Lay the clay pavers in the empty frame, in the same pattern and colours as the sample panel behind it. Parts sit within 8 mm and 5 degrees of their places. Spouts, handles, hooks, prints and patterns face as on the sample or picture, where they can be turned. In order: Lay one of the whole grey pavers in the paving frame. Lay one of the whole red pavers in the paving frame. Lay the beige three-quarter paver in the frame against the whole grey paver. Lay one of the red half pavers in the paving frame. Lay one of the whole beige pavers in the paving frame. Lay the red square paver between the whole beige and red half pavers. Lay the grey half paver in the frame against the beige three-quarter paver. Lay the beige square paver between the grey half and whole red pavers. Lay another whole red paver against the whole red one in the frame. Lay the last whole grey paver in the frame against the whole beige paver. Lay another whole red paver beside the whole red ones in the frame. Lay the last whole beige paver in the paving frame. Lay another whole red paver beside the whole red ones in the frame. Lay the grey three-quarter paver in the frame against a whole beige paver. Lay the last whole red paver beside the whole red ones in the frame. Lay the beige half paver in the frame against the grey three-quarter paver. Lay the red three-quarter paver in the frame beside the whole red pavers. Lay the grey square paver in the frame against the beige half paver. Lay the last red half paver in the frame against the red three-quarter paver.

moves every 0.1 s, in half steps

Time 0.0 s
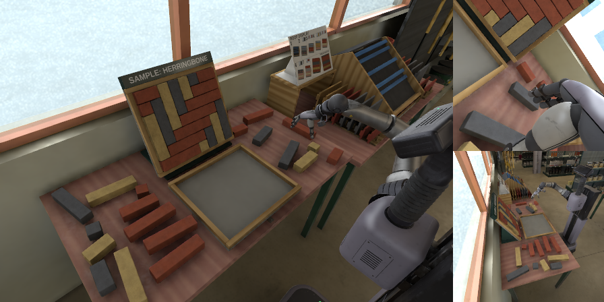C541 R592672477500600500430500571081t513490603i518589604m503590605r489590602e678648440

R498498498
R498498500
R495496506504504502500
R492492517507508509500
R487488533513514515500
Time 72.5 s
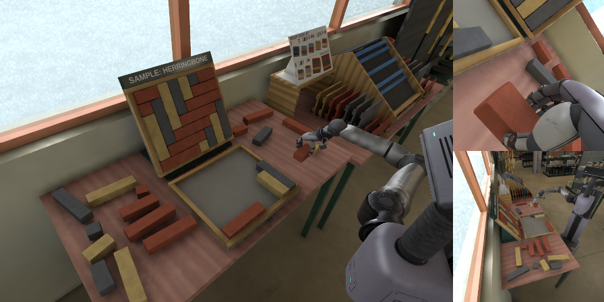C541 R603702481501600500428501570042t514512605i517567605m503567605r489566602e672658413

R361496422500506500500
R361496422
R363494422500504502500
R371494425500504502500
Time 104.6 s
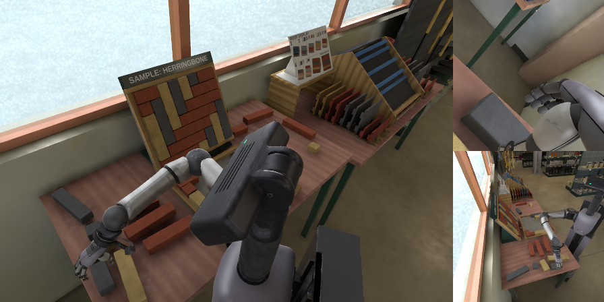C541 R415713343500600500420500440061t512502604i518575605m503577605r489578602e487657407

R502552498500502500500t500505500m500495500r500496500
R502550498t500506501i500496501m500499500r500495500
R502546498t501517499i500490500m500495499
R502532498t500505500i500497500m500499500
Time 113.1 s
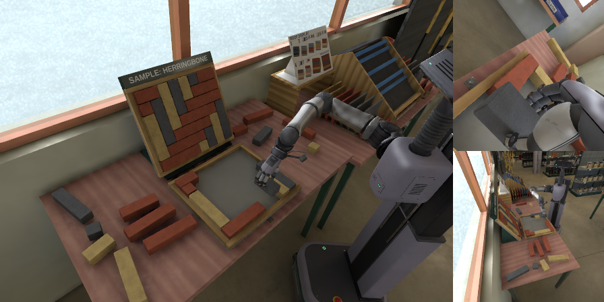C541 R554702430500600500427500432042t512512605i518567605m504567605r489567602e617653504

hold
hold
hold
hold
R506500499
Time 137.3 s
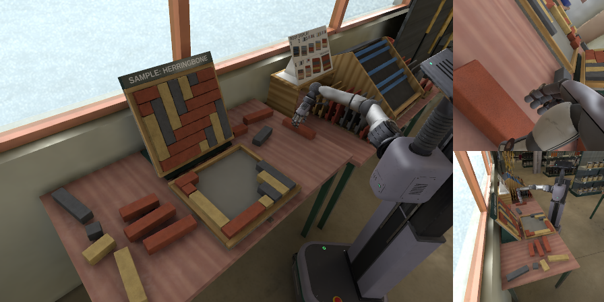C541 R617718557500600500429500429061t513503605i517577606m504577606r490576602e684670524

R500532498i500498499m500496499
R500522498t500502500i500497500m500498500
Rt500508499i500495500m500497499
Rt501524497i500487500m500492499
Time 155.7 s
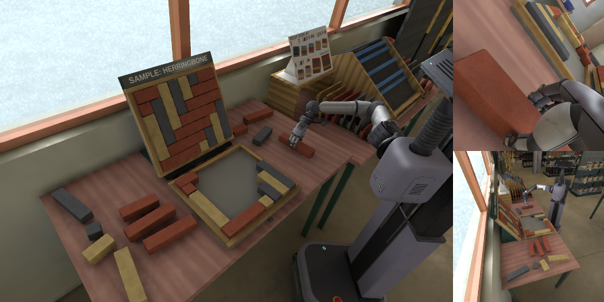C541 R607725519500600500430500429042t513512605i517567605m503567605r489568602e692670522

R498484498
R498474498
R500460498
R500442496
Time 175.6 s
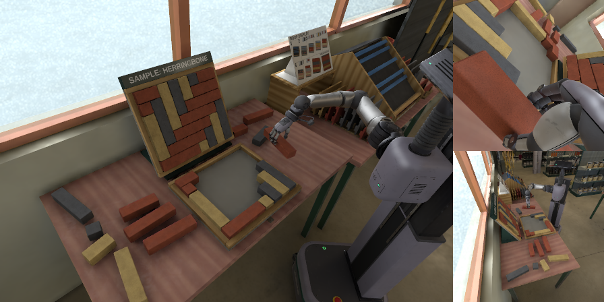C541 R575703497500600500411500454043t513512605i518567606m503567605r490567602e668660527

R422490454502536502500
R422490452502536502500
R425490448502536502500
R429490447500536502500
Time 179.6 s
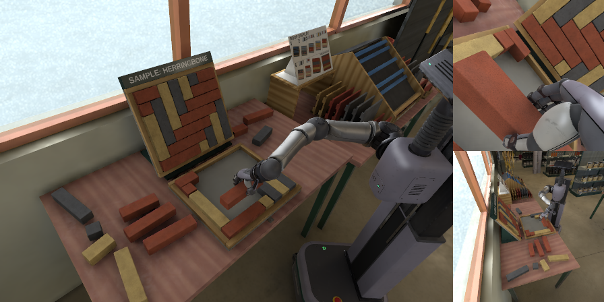C541 R528703420500600500433500574043t512512605i518567606m503567605r490567602e598654458

R510536499495498506500
R508558499
R506568499e498536502
R504564498e500536496
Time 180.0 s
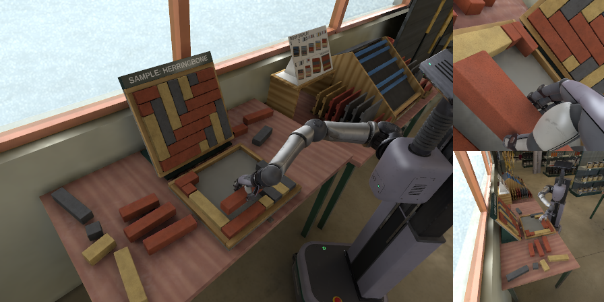C541 R529712420498600498432500573043t512512605i518567606m503567605r490567602e598658460

R504552498e500530496
R504540498
R504526498
R502514496
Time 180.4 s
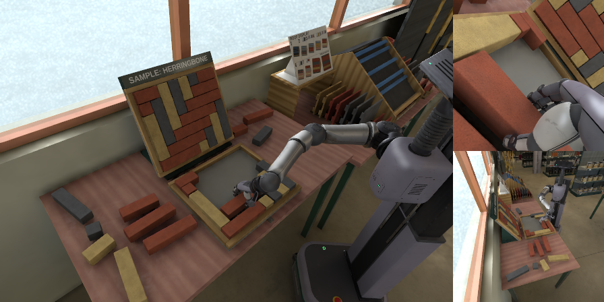C541 R529719420498600498432500573043t512512605i518567606m503567605r490567602e598662459

R500506496
R500504496
R502500498
hold
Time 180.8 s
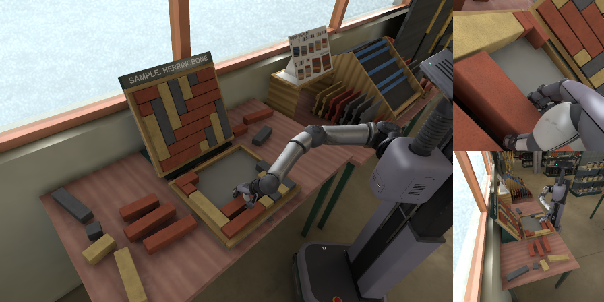C541 R529722420498600498432500573043t512512605i518567606m503567605r490567602e598663458

hold
R502502500t501516498i500491499m500495499r500498500
Rt500499500i500499500m500499500r500499500
Rt500499500i500502500m500502500r500502500
R504502498t500498500i500503500m500503500r500503500
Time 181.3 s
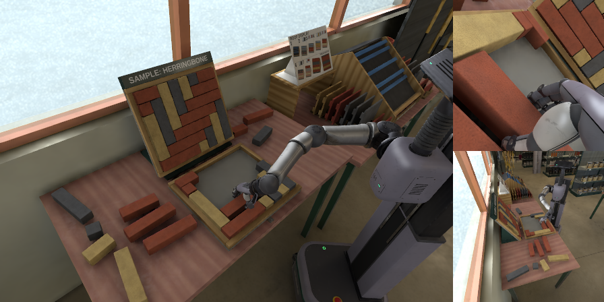C541 R529722420498600498432500573047t513509605i518568606m503568606r489568602e598663458

Rt500498500i500504500m500504500r500505500
R502500498498500498500t500493500i500506500m500506500r500506500
R500490500489500487500t500496500i500504500m500503500r500503500
R498482502478500476500i500501500m500501500
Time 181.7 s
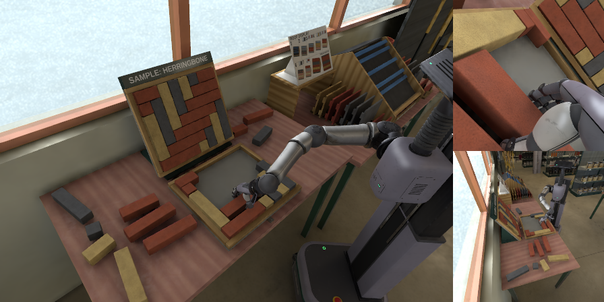C541 R529722420501600495432504573056t513505605i518574606m503573606r489574602e598664458

R498474502469502467500t500500499
R500474500467502465500
R505480494475500471500t500501500
R511488487
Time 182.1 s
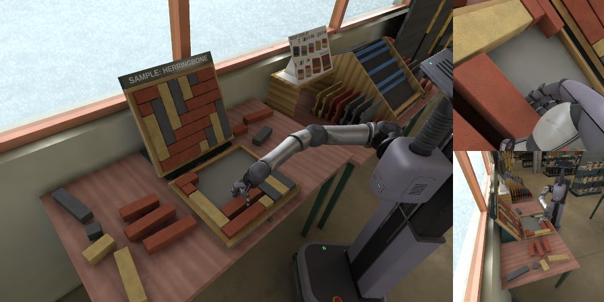C541 R529718419518596480435527571055t513505604i518573606m503573606r489573602e598663457

R518494482e500506500
R520496478498500498500
R518498482m500498500
R514498485i500498500
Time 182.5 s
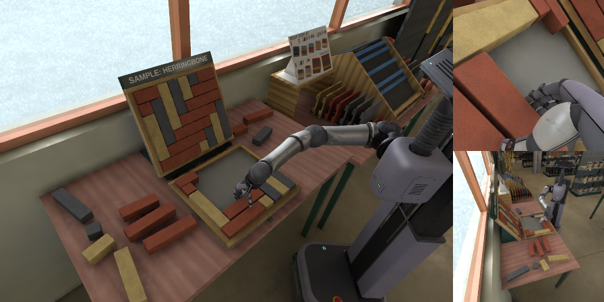C541 R532718417520596478436529571055t513506605i518574606m503574606r489573602e598663457

Ri499498499m501498499
Ri499497499m501498499
hold
Rm500498500
Rm500497500
hold
R502496498t500495500i500503501m500502500r500505500
R500490502t500490500i500509501m500509500r500509500
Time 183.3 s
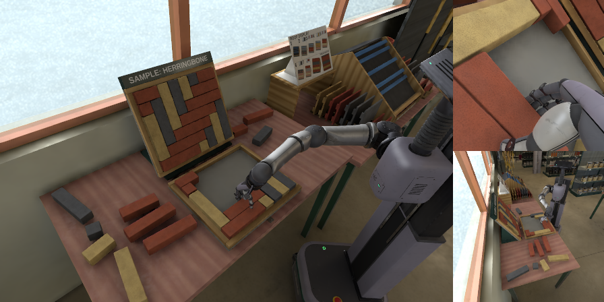C541 R532718416520596479436529571055t513506605i517573605m504573605r489574602e598663457

R495482506t500491500i501510500m499511500
R493466507505500507500i500506500m500508500r500505500
R495456508511500511500m500503500
R497454510511496511500m500499500
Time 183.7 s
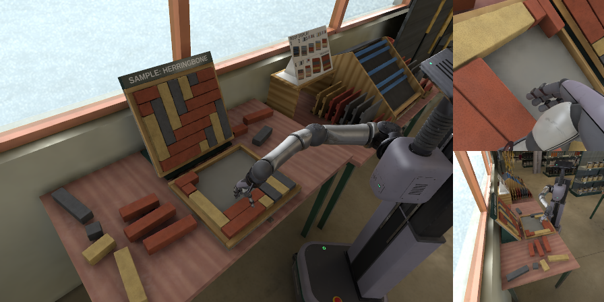C541 R531714417518596480435527571075t512496605i517583605m503583605r489582602e598661458

R496460516509490509500m500499500
R493468527507482507500
R492476537506474505500
R489482551505466507500e504494559
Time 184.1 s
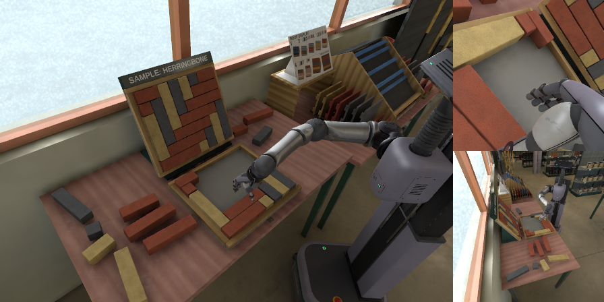C541 R530709420515598486429520567074t512496605i517583606m503583605r489583602e598658462

R488488559505458507500e509500571
R489492565507454509500
R489496569507452511500
R491498569507454511500
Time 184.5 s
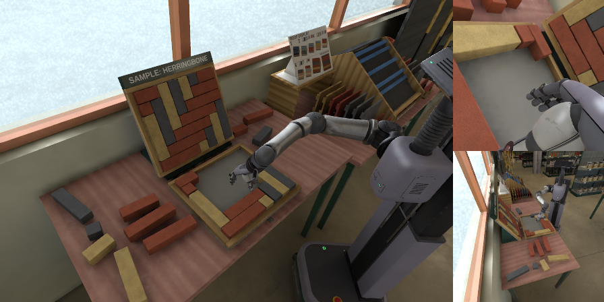C541 R528708429514599492416516552074t512496605i517583606m503583605r489583602e600657473

R493498570505454513500
R495496570505452513500
R497496570503452512500e532506580
R499498570503452512500e538508578
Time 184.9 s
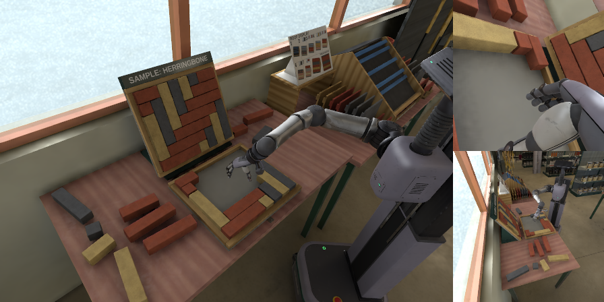C541 R527708442508600498404508526074t512496605i517583606m503583605r489583602e604657486

R501498570501452512500e539512574
R503498571501452512500e541510571
R503498573501452510500e545510567
R505498573499452506500e542510559
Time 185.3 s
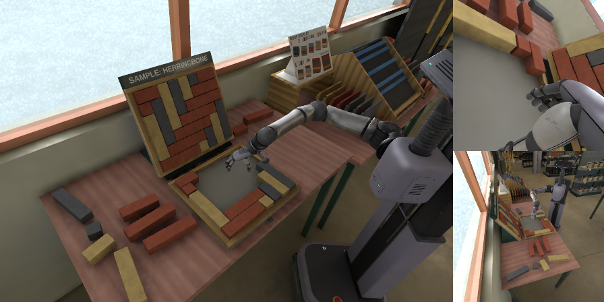C541 R526708453502600500400502500074t512496605i517583606m503583605r489583602e610659497

R507498573500452504500e537510550
R507498573500452502500e538508544
R509498573500452502500e534512538
R509496569500454502500
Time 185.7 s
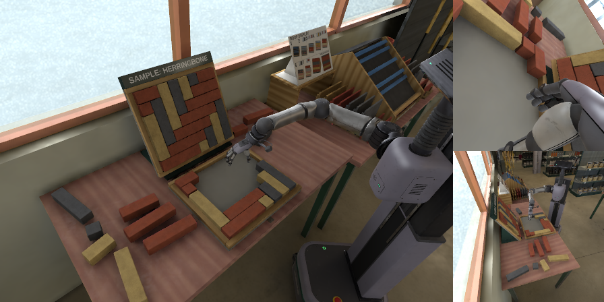C541 R527708465501600500403501475074t512496605i517583606m503583605r489583602e616660504

R512496564500458502500
R511498553502464502500
R510498543502470500500
R507498529502480500500
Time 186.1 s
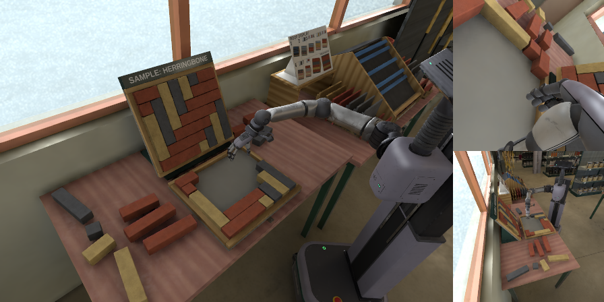C541 R529708474500600500411500455074t512496605i517583606m503583605r489583602e620662508

R504498517500486500500
hold
hold
hold
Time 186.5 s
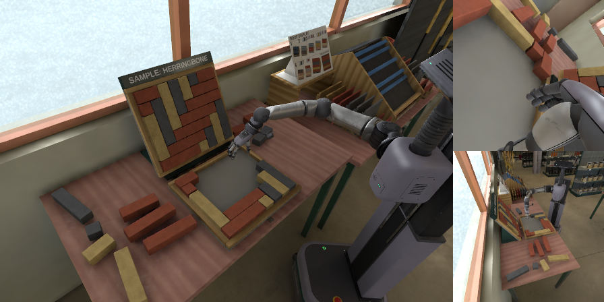C541 R529708476500600500413500450074t512496605i517583606m503583605r489583602e620662508

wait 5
R500498498
hold
hold
hold
B501501500
B505503500
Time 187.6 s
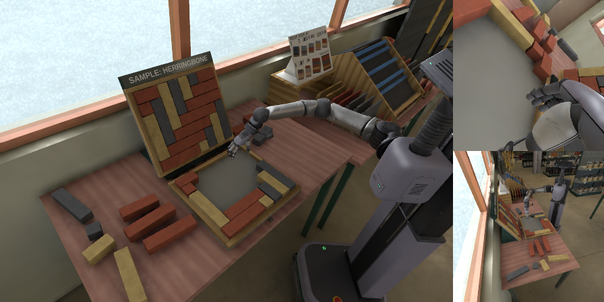C541 R529708476500600500413500450074t512496605i517583606m503583605r489583602e620662508

B510506500
R498500496 B516509500
B522512500
B528515499
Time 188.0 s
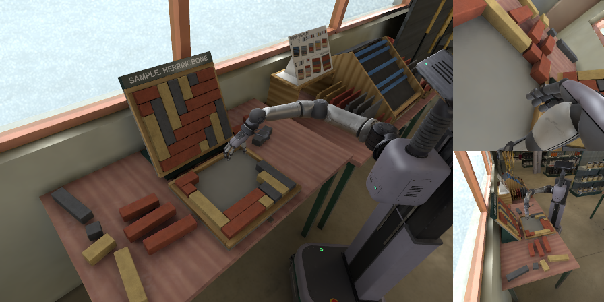C541 R523708473500600500413500450074t512496605i517583606m503583605r489583602e614662505

B533519499
B537522499
B541524500
B546526500
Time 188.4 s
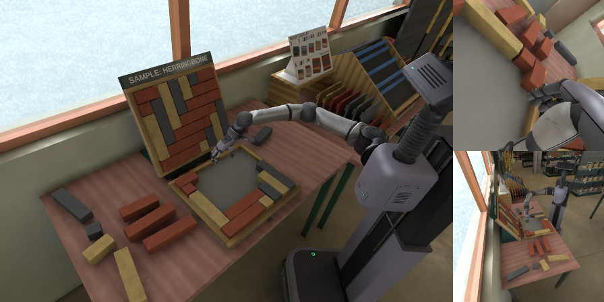C541 R508708465500600500413500450074t512496605i517583606m503583605r489583602e599662497

B550528500
B554531499
B557533499
B560534499
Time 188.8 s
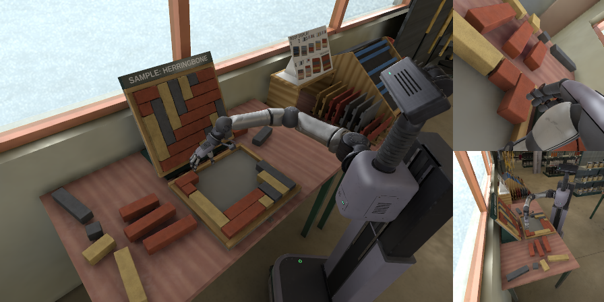C541 R488708456500600500413500450074t512496605i517583606m503583605r489583602e576662485

B562535499
B564536499
B565537499
B566538499
